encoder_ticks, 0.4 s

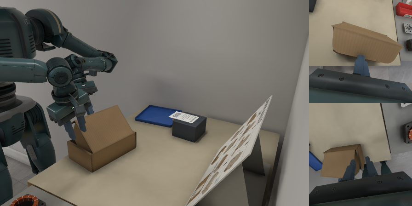R joints 92 42 -100 94 -76 70 -116, 485 -140 1028, -4 28 -96, -27 -93 -26, 30. L joints 50 38 -75 134 28 -88 71, 385 63 989, 53 -22 -82, -28 -96 7, 0. Torso joints 490. Base. Camera 967 -709 1408, -35 86 -37, 92 39 3
3100,2521,907,3116,1182,2843,733,30,2619,2475,1193,3570,2371,1051,2854,0,490,0,0,2048

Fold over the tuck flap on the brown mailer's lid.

3097,2468,904,3075,1180,2856,750,30,2619,2477,1193,3567,2372,1056,2851,0,489,0,0,2048
